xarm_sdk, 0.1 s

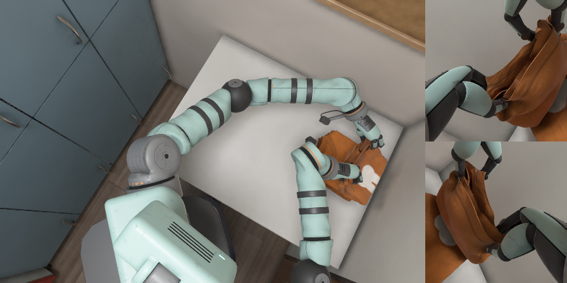R 574 71 147, 24 -29 -93, 88 -33 33, 4, tips 10 30 104, 18 46 105, 4 47 105. L 672 150 149, 28 -35 -89, -38 81 -44, 2, tips 16 -33 103, 18 -47 105, 4 -46 104. Base. Camera 163 56 1146, 6 22 -97, 96 -28 0
right.set_servo_cartesian([573.8, 71.0, 146.9, 160.2, 10.4, 65.8])
right.set_gripper_position(37)
right.move_thumb(9.6, 30.2, 103.6)
right.move_index(17.8, 45.5, 105.0)
right.move_middle(3.6, 47.1, 104.8)
left.set_servo_cartesian([672.4, 149.5, 148.9, -153.6, 5.5, -152.3])
left.set_gripper_position(18)
left.move_thumb(15.5, -32.6, 103.4)
left.move_index(17.5, -47.3, 105.0)
left.move_middle(4.2, -46.5, 104.3)
base.move(0.0, 0.0, 0.0)

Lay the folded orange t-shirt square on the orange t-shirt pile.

right.set_servo_cartesian([568.7, 76.2, 139.0, 158.6, 11.2, 65.7])
right.set_gripper_position(0)
right.move_thumb(14.8, 47.2, 97.4)
right.move_index(16.7, 33.9, 99.9)
right.move_middle(4.0, 41.4, 102.4)
left.set_servo_cartesian([666.1, 156.2, 139.7, -153.2, 5.8, -152.1])
left.set_gripper_position(0)
left.move_thumb(14.3, -46.5, 97.1)
left.move_index(16.8, -35.0, 99.9)
left.move_middle(4.2, -42.6, 102.1)
base.move(0.1, -0.1, 0.0)
